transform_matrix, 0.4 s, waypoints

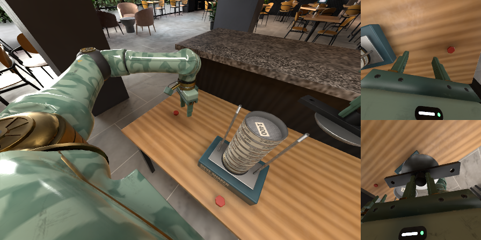R 516 -118 401, -1 0 -100, -43 -90 1, 25. L 490 295 194, 0 -1 -100, 45 89 -1, 60. Base. Camera 158 50 576, 51 43 -74, 64 -77 0
right matrix: 0.901 -0.435 -0.005 0.516 -0.435 -0.901 -0.003 -0.118 -0.003 0.005 -1.000 0.401; gripper: 0.025
left matrix: -0.892 0.452 0.000 0.490 0.452 0.892 -0.007 0.295 -0.004 -0.006 -1.000 0.194; gripper: 0.060
base: 0.000 0.000 0.000

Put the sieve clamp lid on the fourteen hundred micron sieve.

right matrix: 0.985 -0.171 0.003 0.496 -0.171 -0.985 0.003 -0.048 0.002 -0.004 -1.000 0.431; gripper: 0.000
left matrix: -0.987 0.161 0.009 0.532 0.161 0.987 -0.007 0.369 -0.010 -0.006 -1.000 0.135
